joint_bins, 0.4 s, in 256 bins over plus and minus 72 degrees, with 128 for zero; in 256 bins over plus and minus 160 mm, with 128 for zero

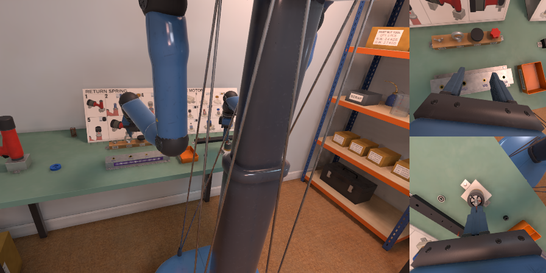R joints -6 -2 101 0 -99 -50, 420 -179 89, 0 -1 -100, -83 56 0, 1. L joints 21 -14 116 17 -78 144, 440 280 141, 48 -13 -87, -26 -96 0, 58. Torso joints 779. Base. Camera -538 319 603, 84 -33 -43, -33 -94 8

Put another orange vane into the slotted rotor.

128 128 125 128 131 128 1 128 128 128 128 128 128 158 128 128 128 128
